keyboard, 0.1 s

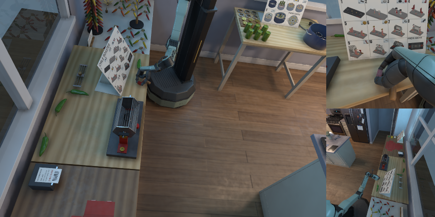R 24 1324 1151, -31 82 -49, -84 0 54, 12, tips 19 34 149, 21 77 151, 8 53 84, -13 49 75. Base. Camera 1352, 12 81 57, 99 -15 0

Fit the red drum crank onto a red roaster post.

> r12 x12 thumb 0 -1 0 index 0 2 0 ring 0 1 -1
